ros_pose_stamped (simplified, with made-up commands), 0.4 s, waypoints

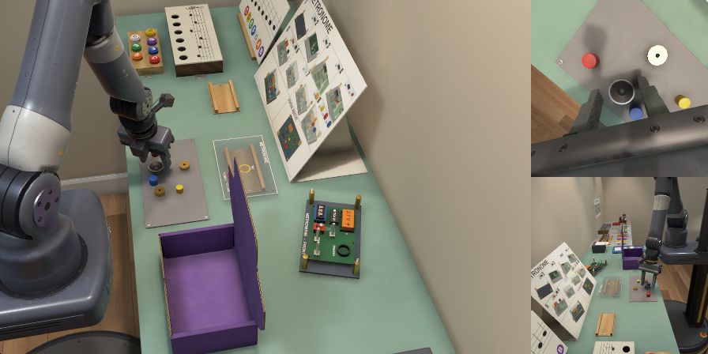R 280 338 40, 14 21 -97, 85 -53 0, 50. Base. Camera 290 -728 1054, 16 68 -71, 98 -21 3
pose: {position: {x: 0.2800, y: 0.3379, z: 0.0397}, orientation: {x: -0.866, y: -0.483, z: -0.111, w: 0.060}}
gripper: {position: 0.0496}
base: {forward: 0.0000, left: 0.0000, turn_left: 0.000}

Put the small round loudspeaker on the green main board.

pose: {position: {x: 0.2808, y: 0.3368, z: 0.0279}, orientation: {x: -0.868, y: -0.479, z: -0.111, w: 0.063}}
base: {forward: 0.0001, left: 0.0000, turn_left: 0.000}
